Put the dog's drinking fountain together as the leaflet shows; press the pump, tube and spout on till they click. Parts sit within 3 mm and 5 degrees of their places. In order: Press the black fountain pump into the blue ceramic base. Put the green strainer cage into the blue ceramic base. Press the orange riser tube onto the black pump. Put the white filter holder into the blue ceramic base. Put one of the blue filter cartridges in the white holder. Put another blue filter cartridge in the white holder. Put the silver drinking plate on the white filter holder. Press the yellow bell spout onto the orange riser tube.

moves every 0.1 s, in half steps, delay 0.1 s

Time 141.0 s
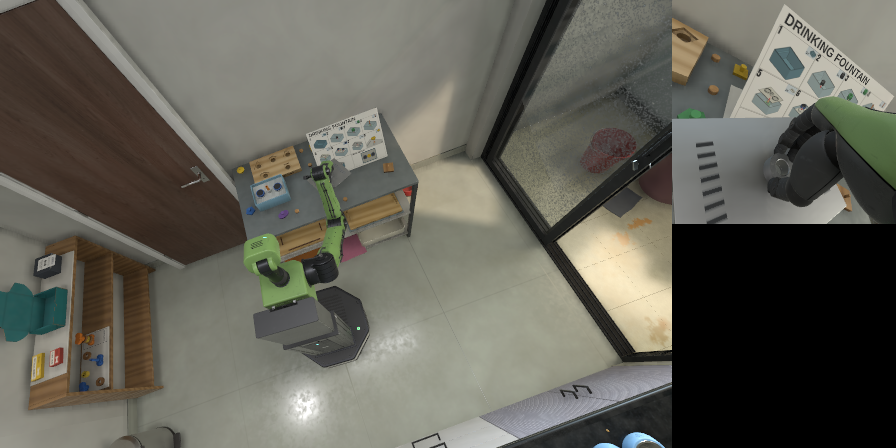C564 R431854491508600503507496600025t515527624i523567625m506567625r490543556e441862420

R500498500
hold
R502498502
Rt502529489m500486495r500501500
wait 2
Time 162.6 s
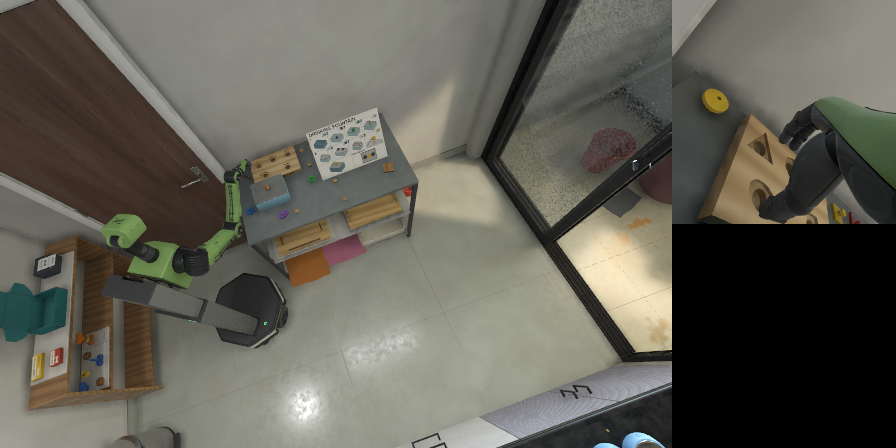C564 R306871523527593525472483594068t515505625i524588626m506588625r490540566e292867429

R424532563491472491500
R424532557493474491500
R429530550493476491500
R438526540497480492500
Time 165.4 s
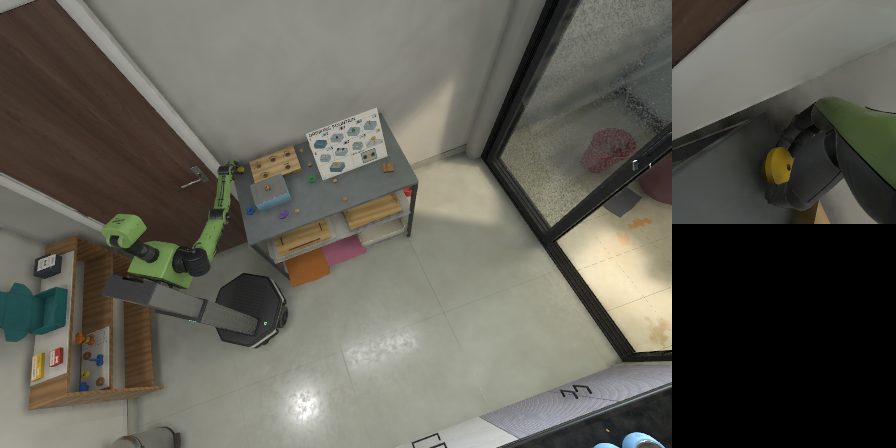C564 R279894543531590529441495580040t516521624i523575625m506576625r490540563e283852438

Rt502527492
Rr500500497
Rt502528492r500501497
hold
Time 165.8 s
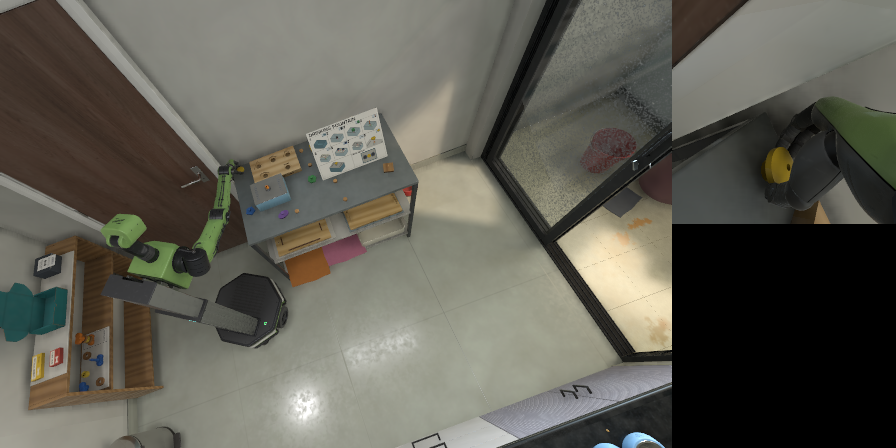C564 R279894543531590529441495580039t516521624i524574625m507576625r490540560e283852438

R500498500
R500484500r500501498
R502468498
R515454491500504502500
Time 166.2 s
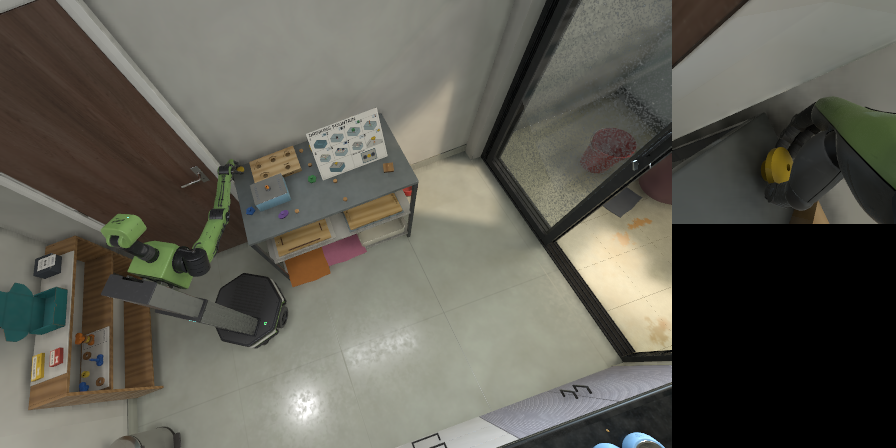C564 R279892543531590529441495580039t516521624i524574625m507576625r490542557e283852438

R532446481500508502500
R553444469498512502500
R566448458498514504500
R575450449498518502500
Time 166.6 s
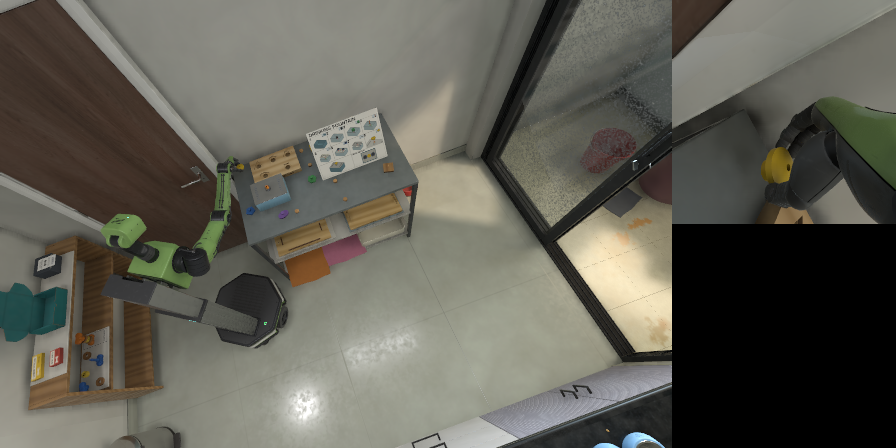C564 R287880538531591527446494584039t516521624i524574625m507576625r490542556e286857436

R576454445498518502500
R574456441498518500500
R572456438500518500500
R570458436500518498500
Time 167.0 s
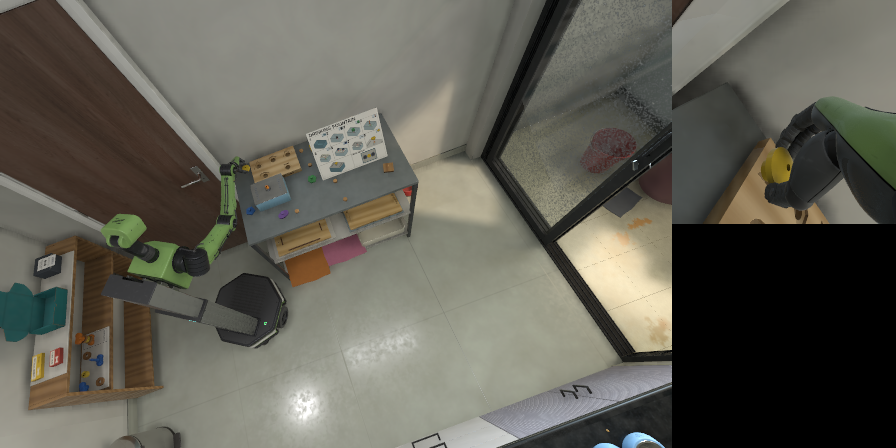C564 R303870525534592522457494590039t516521624i524574625m507576625r490542556e293864432

R570460434500518498500
R571464432500520498500
R573468431500522498500
R573478429498524498500
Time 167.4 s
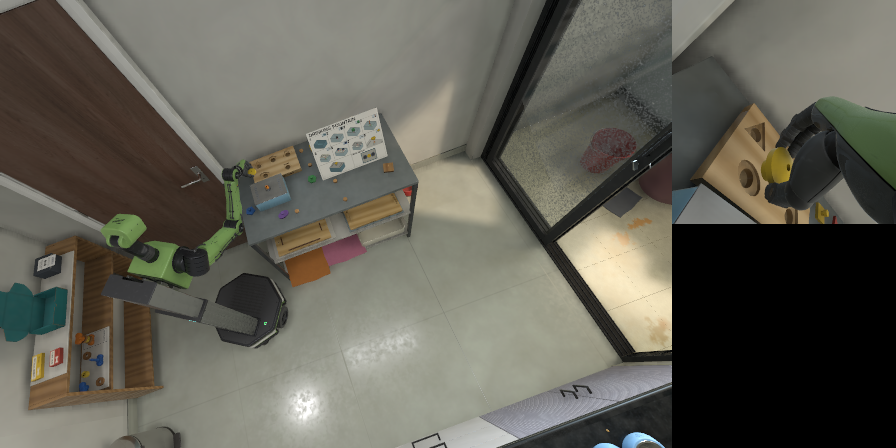C564 R318862511538591519471493595039t516521624i524574625m507576625r490542556e302868427

R569486430498524498500
R560498437498520496500
R549506448498518496500
R536510463498514498500t503528491r500501499
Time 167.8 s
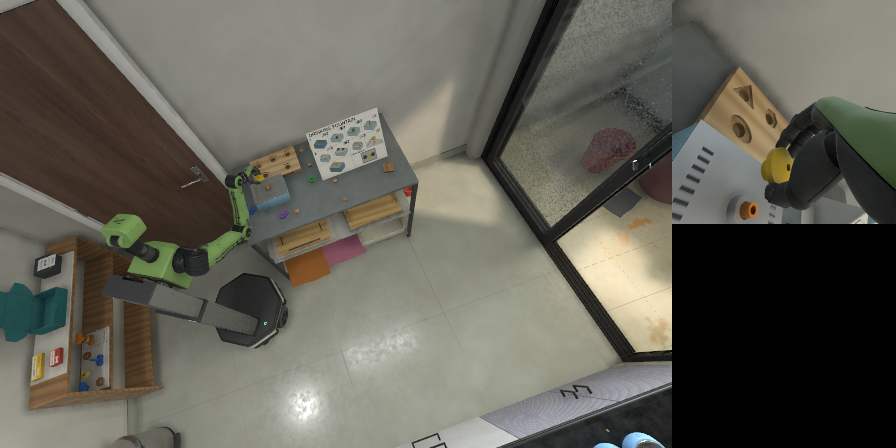C564 R332859497542590512486493599039t516521624i524574625m507576625r490542556e311872421

R522508476498510500500
R511504489
R504500496
hold
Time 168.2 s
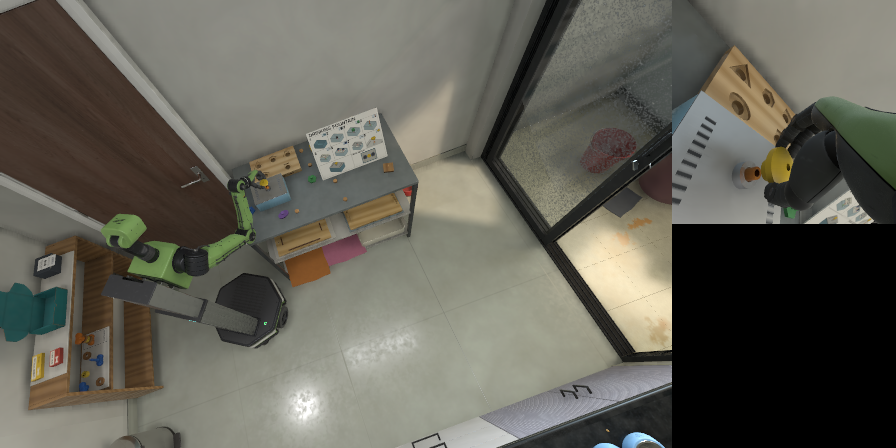C564 R336861492543590509492494599039t516521624i524575625m507576625r490543555e314873419

hold
R500510500498498498500
R502522500
R500522500
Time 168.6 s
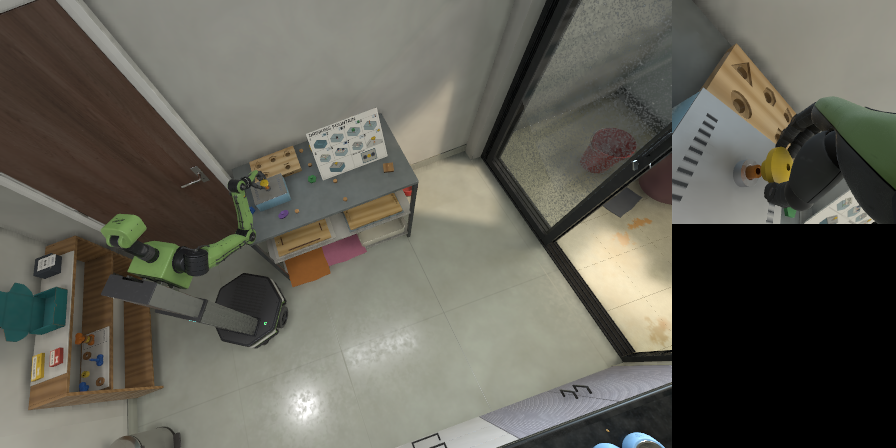C564 R336862492543590509491495599039t516521624i524575625m507576625r490543555e314873418

R500516500
R500510500
R500510500
hold
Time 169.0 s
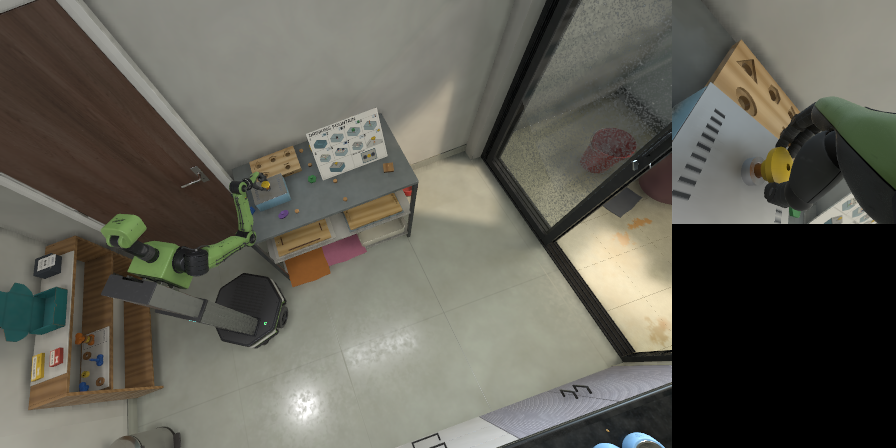C564 R336866492544590509491495599039t516521624i524575625m507576625r490543555e314875416

hold
hold
hold
R500506500500498498500t502531491i498485497m499484495
R500512500500496496500t502533489i498484496m499483494
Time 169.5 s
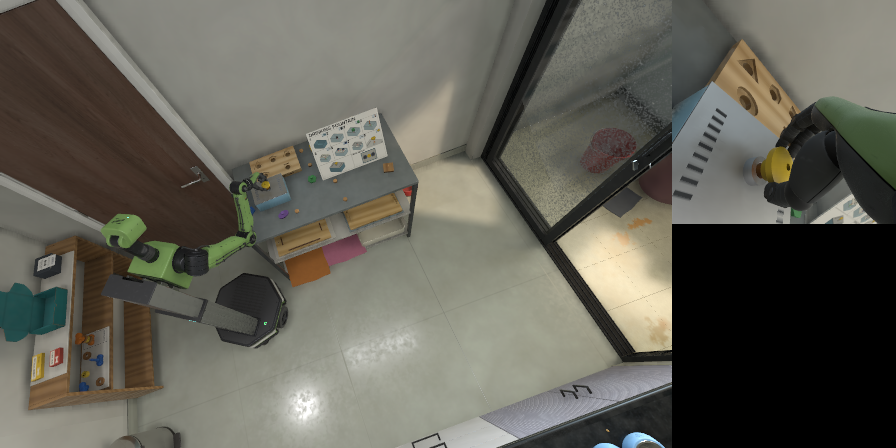C564 R336866492544590509491495599039t517521624i524575625m507576625r490543555e313876416

R500516500i498483496m499482494
R500514500
R500516500
R500522500
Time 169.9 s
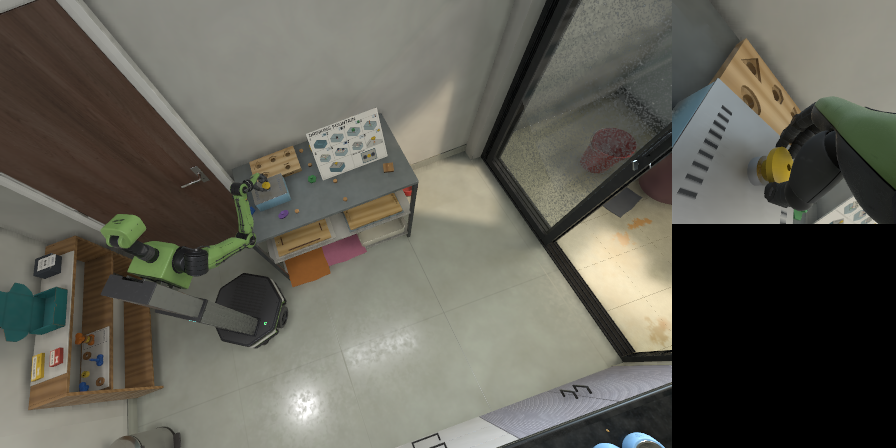C564 R336868492545589510489494599039t516521624i524575625m506575625r490543555e313877414

R502528500
R502532502
R502530502
Rt502526491i499492498m501480494
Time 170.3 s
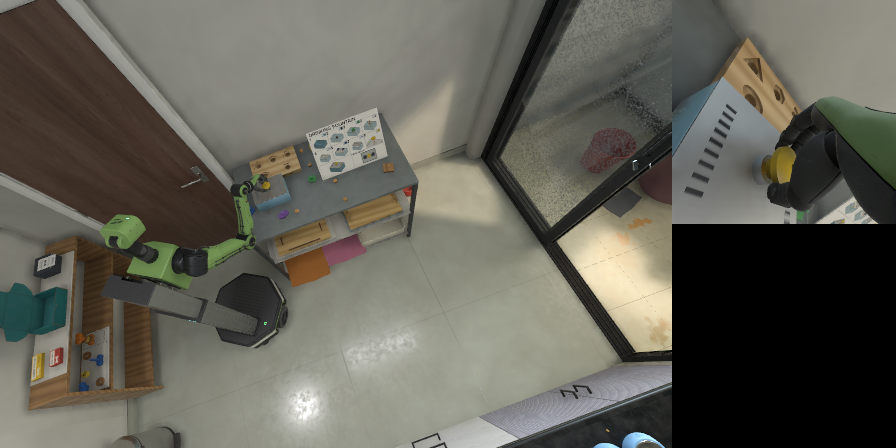C564 R336872492545589510489495599018t517534621i523565623m505570624r490543555e313879412

Rt500522492i499489497m500488496
R502506502i499488497m500487496
Rt500523491i499487497m500486496
R502508502t500524490m500486495
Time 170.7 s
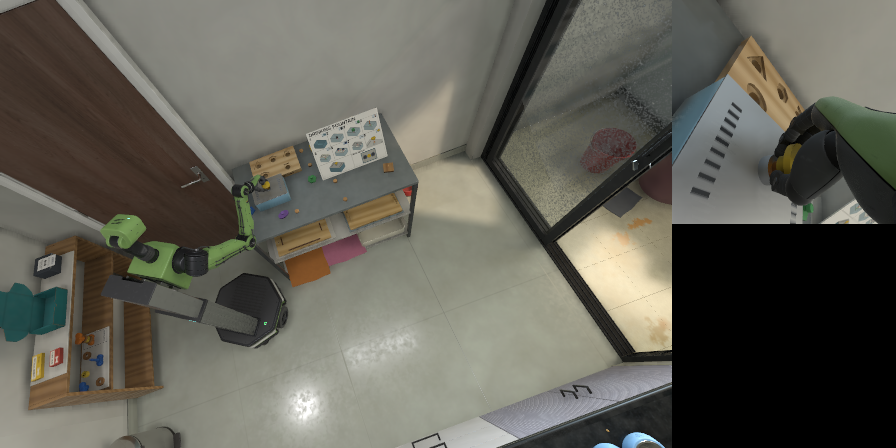C564 R336872492545589510489494599017t517534622i523565623m506567623r490543555e313879412

R502510502t500525490
R502514500m499486494
hold
R504514502
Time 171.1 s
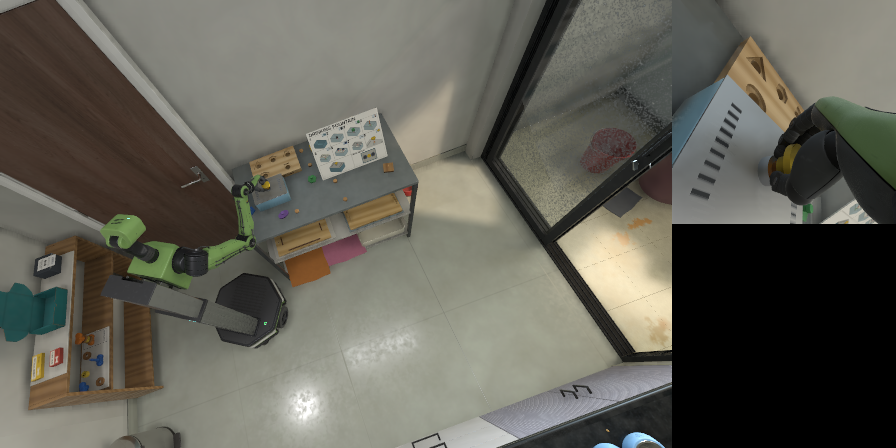C564 R336872492545589511489493599016t516534622i523564624m505567624r490543555e312879412

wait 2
R504516502t500527489i499487496m500485494
R504518502t500527488m500484493
R504520502
R504522502
